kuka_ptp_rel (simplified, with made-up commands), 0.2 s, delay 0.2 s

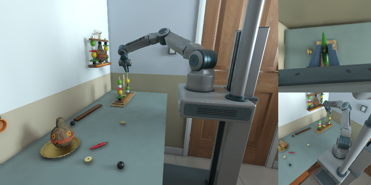R joints 56 64 54 69 -88 72 -81, 618 -447 245, 0 -57 -82, -100 -1 0, 15. Torso joints 591. Base. Camera 229 862 434, 20 -94 -28, -98 -21 1

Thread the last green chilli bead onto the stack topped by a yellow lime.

PTP_REL {A1 -0.10, A2 0.11, A3 -0.04, A4 -0.24, A5 0.01, A6 -0.01, A7 -0.11}
GRIP(8.3)
